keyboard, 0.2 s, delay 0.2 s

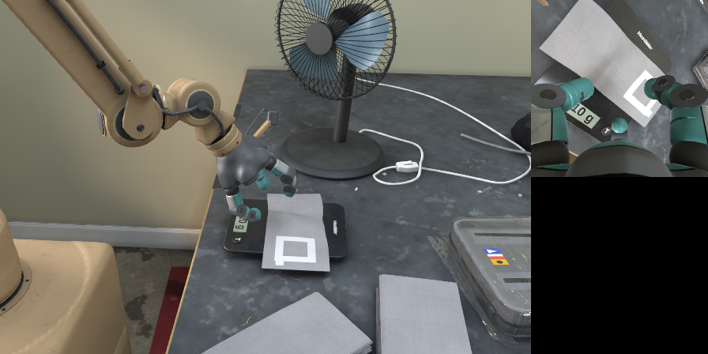R 7 490 775, 55 83 8, 20 -3 -98, 64, tips 0 -43 119, 36 21 119, -37 21 119. Camera 583, 0 51 86, 100 -1 0

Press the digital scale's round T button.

> a3 s1
